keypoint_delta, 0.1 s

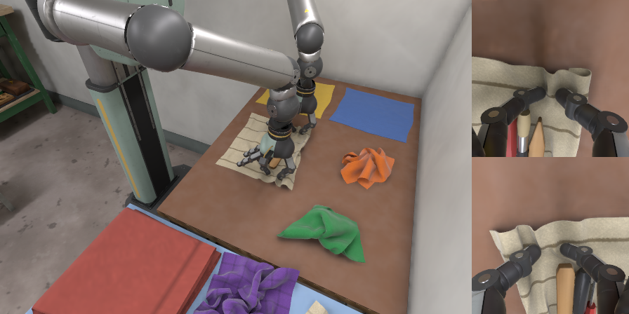R 102 611 557, -1 100 -1, -89 -1 45, 21, tips 0 -20 145, 23 102 129, 0 19 147, -23 102 130. L 205 612 760, 0 100 1, 89 0 -45, 10, tips 0 15 144, 23 -101 131, 0 -13 146, -23 -101 131. Base. Camera 1429, -1 70 71, 100 2 0

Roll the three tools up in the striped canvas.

R508502496505500497497500501t500497501i500500500m500499500r500500500 L507502496505500498496500502t500502501i500500500m500500500r500500500 B500500500
